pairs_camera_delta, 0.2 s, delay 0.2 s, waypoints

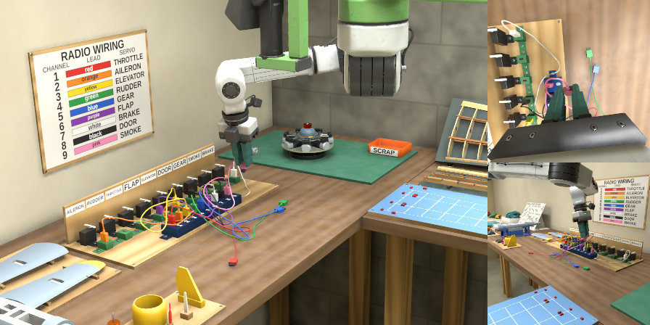R 0 -6 2002, 15 85 50, 88 11 -46, 17. Base. Camera 756, -3 -95 -31

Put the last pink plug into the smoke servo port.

position x=-51 y=-11 z=+99 rotation rx=+21.5 ry=+7.2 rz=-10.5 grip=-17 | base forward=+0 left=+0 turn_left=+0.0
